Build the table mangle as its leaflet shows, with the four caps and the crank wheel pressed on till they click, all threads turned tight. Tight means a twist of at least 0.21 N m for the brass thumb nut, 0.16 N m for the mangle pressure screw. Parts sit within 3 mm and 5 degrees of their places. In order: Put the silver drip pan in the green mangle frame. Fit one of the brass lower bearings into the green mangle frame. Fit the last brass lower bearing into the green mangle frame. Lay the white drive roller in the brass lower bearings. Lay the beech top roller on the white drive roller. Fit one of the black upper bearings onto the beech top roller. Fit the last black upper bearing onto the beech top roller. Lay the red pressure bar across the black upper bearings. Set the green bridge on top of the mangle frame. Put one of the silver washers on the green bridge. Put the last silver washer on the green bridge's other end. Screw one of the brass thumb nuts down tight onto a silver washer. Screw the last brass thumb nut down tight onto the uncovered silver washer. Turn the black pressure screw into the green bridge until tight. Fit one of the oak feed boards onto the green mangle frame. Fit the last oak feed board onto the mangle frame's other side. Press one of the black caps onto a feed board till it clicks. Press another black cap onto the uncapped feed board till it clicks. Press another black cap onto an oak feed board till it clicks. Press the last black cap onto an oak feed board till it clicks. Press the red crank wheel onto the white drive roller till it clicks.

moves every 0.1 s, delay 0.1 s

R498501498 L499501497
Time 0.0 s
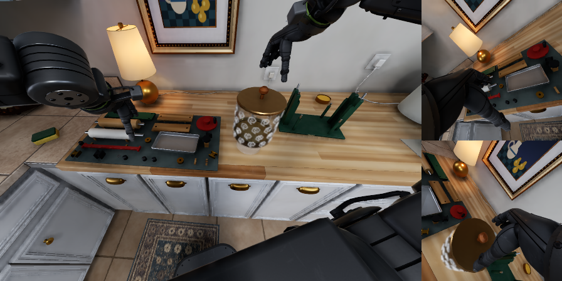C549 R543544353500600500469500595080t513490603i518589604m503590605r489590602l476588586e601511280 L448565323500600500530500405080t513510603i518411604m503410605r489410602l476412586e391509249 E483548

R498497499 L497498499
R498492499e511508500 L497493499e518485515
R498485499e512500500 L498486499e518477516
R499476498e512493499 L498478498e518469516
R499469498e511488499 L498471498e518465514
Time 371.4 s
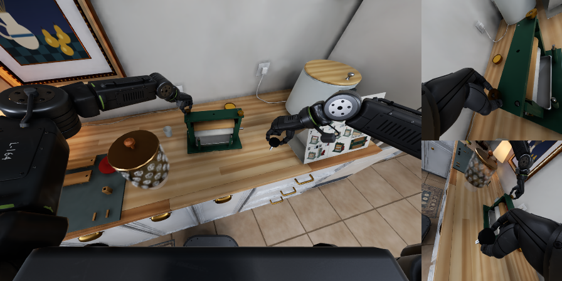C552 R558601330500600500408500539018t513518604i513559606m506538553r491536547l481535543e627556265 L472613383499600501444500417010t516475604i512442605m505462553r491464547l482465543e416551306 E500552

R459499538499500500500 L499499499500493500500t500501500
R454499542 L499500498500493500500t500501500i500498500
R453499544 L499499498500493500500t499501500i500498500
R452499545e457500553 L499495498500494500500t499505499i500495500m500500501r500500501l500500501
R452499545 L499489498500496500500t497510499i500492500m500501504r500502503l500501503
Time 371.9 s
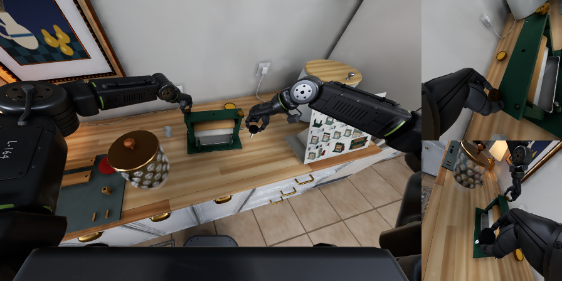C552 R541601347500600498408501539018t513518604i513559606m506538553r491536547l481535543e616558284 L473613383499600501454500411015t517479604i512439605m505462553r491464547l482465543e416549306 E500552

R452498545500500499500 L499480498t496509500i500495500m500500505r500503504e500490499
R453498544 L497472498t497505501m500500505r500501504l501502504e499484498
R452498544 L485469498t498501501i500501501m500500505r500500503l500501502
R453499544 L470472498i500501500r500500502
R454499543501501500500 L454480498500501500500m500500503r500500502l500500501
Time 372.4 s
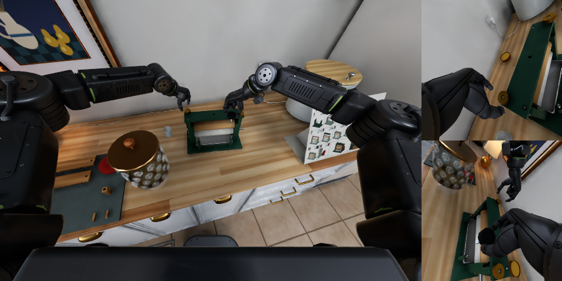C552 R521600366501600496408502538018t513518604i513559606m506538553r491536547l481535543e594557303 L470604383498600501456500410027t513488605i512434605m505463560r491466552l482467547e415544304 E500552

R457499540 L445489499500502500500
R464499532 L448496498500502500500r500500502l501500501
R473499524 L459499498l501500501
R485499514501500500500 L476499498500501500500l500500501
Lr500500501l500500501
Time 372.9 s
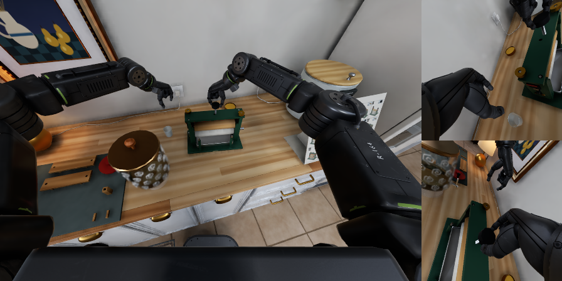C552 R506600380501600496408502539018t513518604i513559606m506538553r491536547l481535543e571557312 L451601383499600501454501411026t513488605i512435605m505463562r491466555l482467548e405545297 E500552

Ll500500501
hold
L501499498500500500500
hold
hold
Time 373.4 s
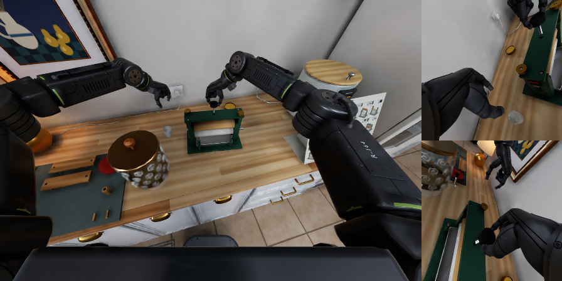C552 R505600382501600496408502539018t513518604i513559606m506538553r491536547l481535543e566557313 L449601383499600501454500411026t513488605i512434605m505463562r491466555l482467549e402546296 E500552

Rt500513497i502486496
R502498497 L502499498
R503497496 L503499498
R503497496
hold
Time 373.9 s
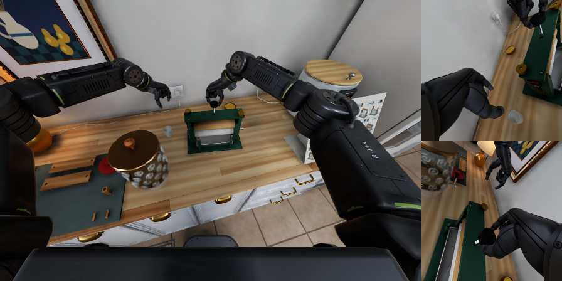C552 R505600381501600496408502539018t512518604i513559605m506538553r491536547l481535543e567557313 L449601382499600501454500411026t513488605i512434605m505463562r491466555l482467550e403546296 E500552

hold
hold
R501499498500500499500t502518496i502482495
R500501499499500498500t503524493i503477492
R500502500499500496500
R499503500498500495500i503476492
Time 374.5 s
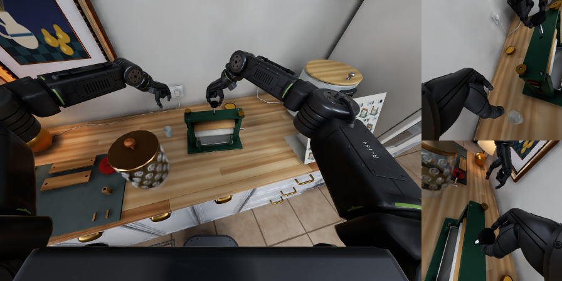C552 R505600381502600496408504539017t512518604i514559605m506538553r491536547l481535543e567557313 L449601382499600501454500411026t513488605i512434605m505463562r491466555l482467550e403546296 E500552

R498503500498500495500
R498503500498500495500
R498503500499500495500
R499503500499500494500
R499504500498500494500
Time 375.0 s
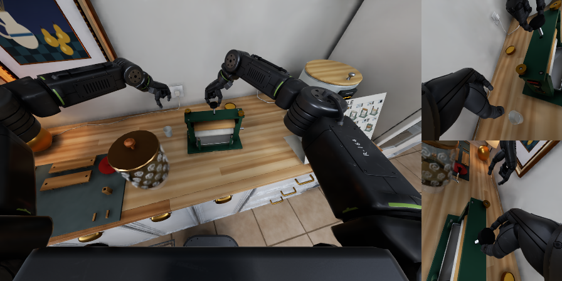C552 R504602382510599493408512538017t512518604i515559605m506538553r491536547l481535543e561556314 L449601382499600501454500411026t513488605i512434605m505463562r491466555l482467550e403546296 E500552

R499504500498500495500
R499504499499500496500
R499504499
R499503498t504524493
R500502499
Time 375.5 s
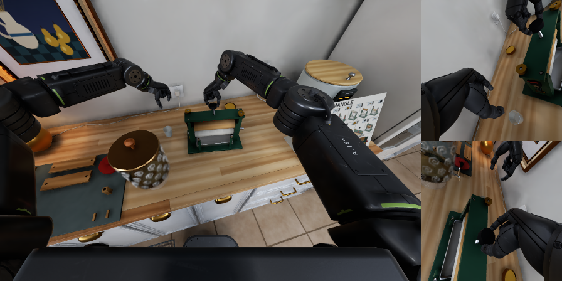C552 R504604383516598491409518538017t512518604i515559605m506538553r491536547l481535543e554556314 L449601382499600501454500411026t513488605i512435605m505463562r491466555l482467550e403546296 E500552

R500501498
R500501498501500502500
R501501497502500503500
R504501496503500506500
R506501495503500508500
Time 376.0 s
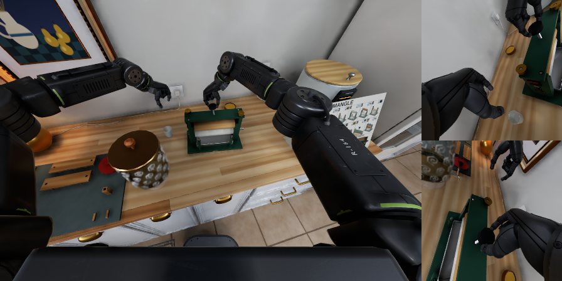C552 R503605383514599493409516538017t513518604i515558605m506538553r491536547l481535543e554556314 L449601382499600501454500411026t513488605i512434605m505463562r491466555l482467550e403546296 E500552

R506501495503500509500 L502499499
R506501496503500509500
R506501496503500509500
R506502496503500508500
R505503496
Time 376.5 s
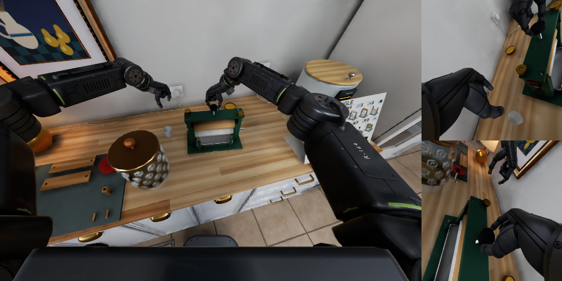C552 R505606383502600497408503539017t513518604i515559606m506538553r491536547l481535543e564560313 L449601383499600501454500411026t513488605i512434605m505463562r491466555l482467550e403546296 E500552

R503505496
R501506497t504524493
R501506498
R501506498e497502499
R501506498e496501500
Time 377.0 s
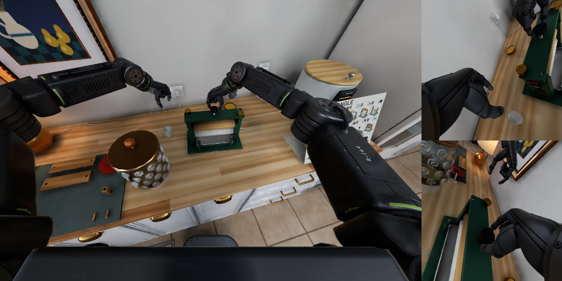C552 R505608382499600498408499539017t514518604i515559606m506538553r491536547l481535543e567562313 L449601383499600501454500411026t513488605i512434605m505463562r491466555l482467550e403546297 E500552

R501506498e496502499
R501505497e496502500
R501499497e496500501
Re497501500
hold
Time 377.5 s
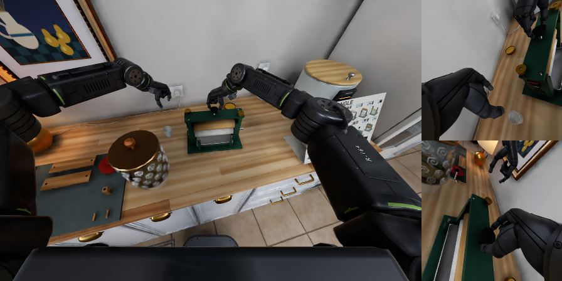C552 R506609383499600498408499539017t513518604i514559606m506538553r491536547l481535543e567562313 L449601383499600501454500411026t513488605i512434605m505463562r491466555l482467550e403546297 E500552

hold
hold
hold
hold
R501500497500504500500
R501501497500520499500
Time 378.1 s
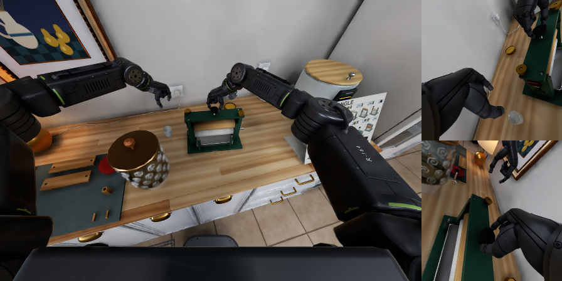C552 R505609382499600498408499539017t514518604i514559606m506538553r491536547l481535543e567562312 L449600382499600501454500411026t513488605i512434605m505463562r491466555l482467550e403545296 E500552

R501501497500540499500
R500500497499555499500
R500501497499562500500
R499501498500566500500e488476504
R499501498500568499500t506524493
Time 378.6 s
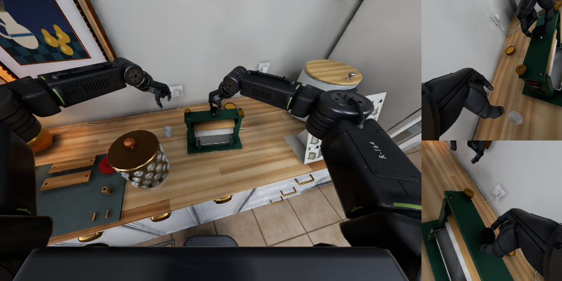C552 R506609382499600497449502586017t513518604i514559606m506538553r491536547l481535543e573557312 L449600383499600501454500411026t513488605i512434605m505463562r491466555l482467550e402546297 E500552

R498500499501569499500
R498500499501567498500e449494506
R498498500501549498500
R497496500i502479492e470492502
R498496500500511499500e485493500
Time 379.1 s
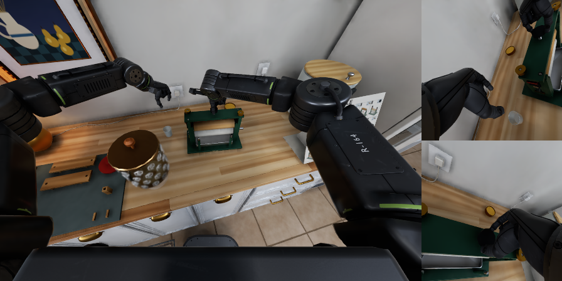C552 R506609382498600498533502594018t512517605i514557605m506538553r491536547l481535543e560551315 L449600383499600501454500411026t513488605i512434605m505463562r491466555l482467550e403546298 E500552

Rt508526492i501479492e491494500
hold
hold
Rt508527492i503481494
hold
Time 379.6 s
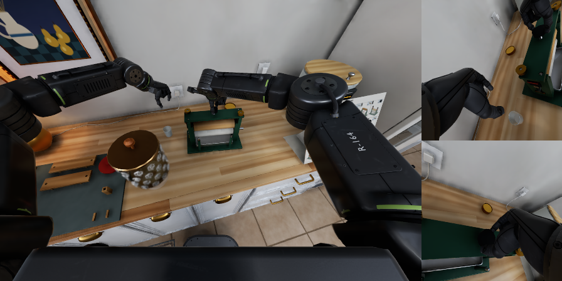C552 R506609382499600498539503592018t513516605i512557605m506538553r491536547l481535543e556549314 L449600383499600501454500411026t513488605i512434605m505463562r491466555l482467550e403546297 E500552

R498497500t504515497i501489497
R497497499t500501500i500499500
R496497498t499499500i500501500
R496497496t500499500i500501500
R496498494t501498500i500501500e496495500
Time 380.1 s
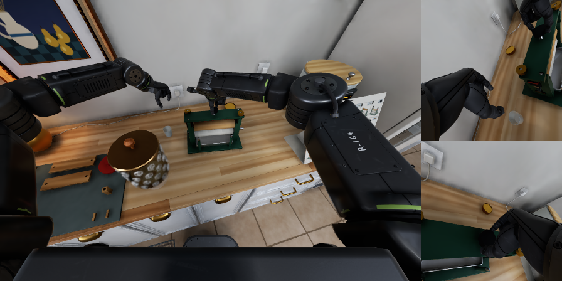C552 R505608382499600498539502592022t512515605i512560606m506538553r491536547l481535543e556549314 L449600383499600501454500411026t513488605i512434605m505463562r491466555l482467550e403546297 E500552

R496499492t501497500i501500500e495493500
R496499490t501494499i501505499m500499503r500500501l500500501e496494500
R496499490t500490499i501511499m500499506r500500503l500500503e496496500
R499499489500499500500t500490500i502512499m500499506r500497504l500499503
R504499487500496500500t500494500i502509499m499500505r500498505l501498505
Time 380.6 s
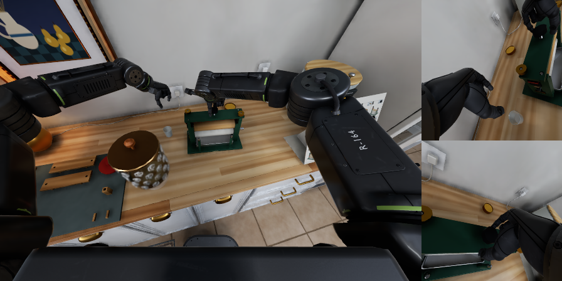C552 R504609379499600498539502592035t513507604i512573605m506536557r492536549l481535545e556547314 L449601382499600501454500411026t513488605i512434605m505463562r491466555l482467550e403546296 E500552

R509499484500494500500i501506499m499500504r500499503
R510500482500492501500i500501500r500500502l500500502
R508500480500492501500i499497501r500500502l500500501
R502500480500492501500i499494502l500500501
R495499482500492500500i500491502r500500502e509503499
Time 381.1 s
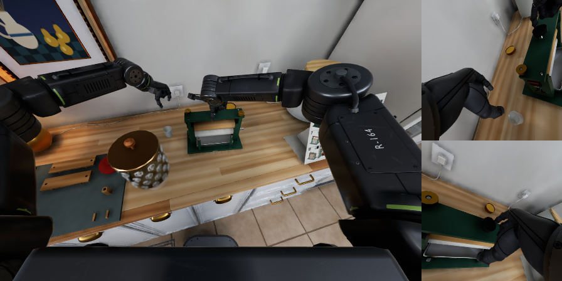C552 R506609373499600499530502595045t513503604i513586603m505536562r492534554l482533549e563544313 L449601382499600501454500411026t513488605i512434605m505463562r491466555l482467550e403546296 E500552

R488499485500491500500i501488502
R484499490500491500500i503485503l501500501
R480499496500490500500i505483503
R477499502500489500500i506482503
R475500509499488501500i506484502
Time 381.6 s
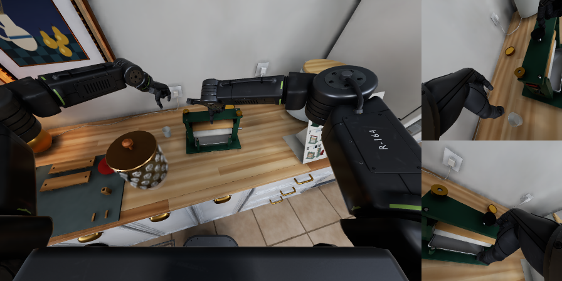C552 R503609370499600499522501598042t513503604i509580604m505536562r492534555l482533550e563545314 L449600383498600501454500411026t513488605i512434605m505463562r491466555l482467550e400546297 E500552

R475501514499487501500i506487501
R483503520500487500500
R501502519500489500500i501506500
R516499513501490501500i499510500
R524497507501491501500i498510500
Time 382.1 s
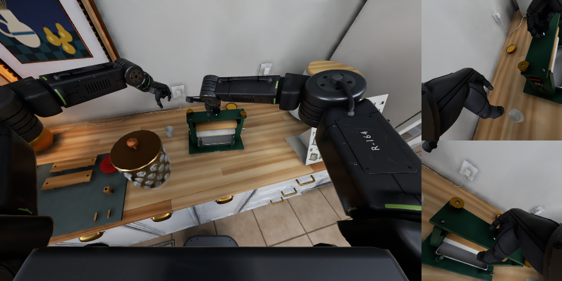C552 R501609375500600498506502600035t513503604i515566606m505536562r492534555l482533550e566547313 L450602383500600501454500411026t513488605i512434605m505463562r491466555l482467550e406546296 E500552

R524497501501491501500
R520499498500492501500i498503499
R517500493500492500500e521497495
R515500488500492500500i498496500
R512500484500492500500i498494500
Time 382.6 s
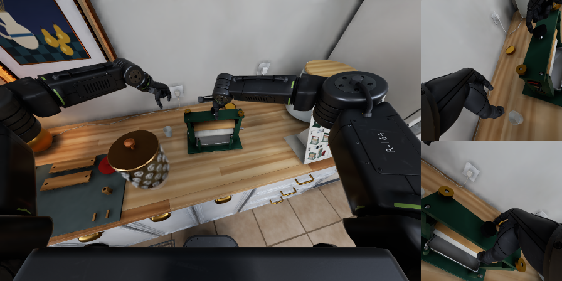C552 R508609376499600499493501600043t513503604i514581605m505536562r492534555l482533550e572547312 L449601383499600501454500411026t513488605i512434605m505463562r491466555l482467550e403545296 E500552

R508499481500492500500i498492501
R502499480500491501500i500490501
R495499481500491501500i502489502
R487499485500491500500i503488502
R481499491500491500500i504490501
